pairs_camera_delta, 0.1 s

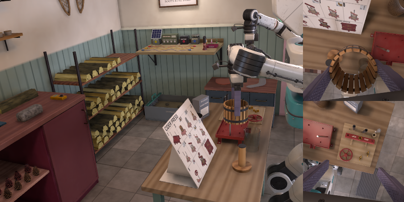R 547 -215 1672, 10 93 36, 32 -38 87, 128. L 377 31 1338, 10 93 35, 15 -36 92, 107. Base. Camera 1445, -9 -93 -36

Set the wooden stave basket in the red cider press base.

R: position x=+0 y=+0 z=+0 rotation rx=-0.1 ry=+0.0 rz=+0.0 | L: position x=+8 y=-29 z=+44 rotation rx=+0.3 ry=-1.5 rz=-0.5 grip=-11 | base forward=+0 left=+0 turn_left=+0.0
